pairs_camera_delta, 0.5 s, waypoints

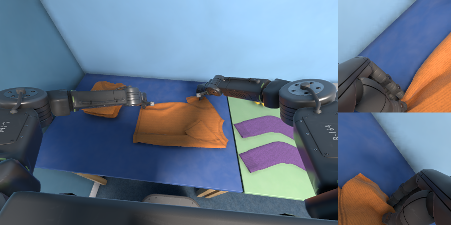R 170 -85 781, 0 58 81, -24 -79 56, 6, tips 13 30 105, 18 49 106, 3 47 105, -11 46 102, -23 47 92. L -132 -36 746, 0 58 81, -4 81 -58, 3, tips 12 -29 105, 18 -43 106, 3 -45 106, -10 -47 102, -24 -43 92. Base. Head 5 54. Camera 1381, 0 -58 -81

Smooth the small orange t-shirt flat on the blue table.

R: position x=+1 y=+6 z=-1 rotation rx=-0.2 ry=+0.0 rz=+0.0 grip=-6 thumb thumb_x=+0 thumb_y=+17 thumb_z=-4 index index_x=+0 index_y=-13 index_z=-3 middle middle_x=+0 middle_y=-9 middle_z=-1 ring ring_x=+0 ring_y=-8 ring_z=+0 little little_x=+0 little_y=-7 little_z=+0 | L: position x=-1 y=+3 z=+2 rotation rx=-0.1 ry=+0.0 rz=+0.0 grip=-3 thumb thumb_x=+4 thumb_y=-33 thumb_z=-16 index index_x=-2 index_y=+18 index_z=-9 middle middle_x=+1 middle_y=+11 middle_z=-5 ring ring_x=+0 ring_y=+9 ring_z=+0 little little_x=+0 little_y=+3 little_z=+1 | base forward=+0 left=+0 turn_left=+0.0
